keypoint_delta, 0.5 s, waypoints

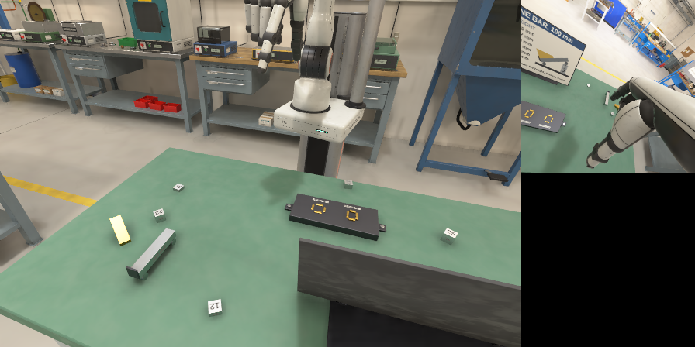R 48 117 653, 0 100 0, -53 0 -85, 100, tips 21 -16 175, 21 148 176, 8 62 105, -14 57 94, -30 55 85. Base. Camera 494, 1 55 84, 100 -1 0

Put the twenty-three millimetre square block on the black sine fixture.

R500500500497500496502500504t500500500i500500500m500500500r500500500l501500500 B522564458
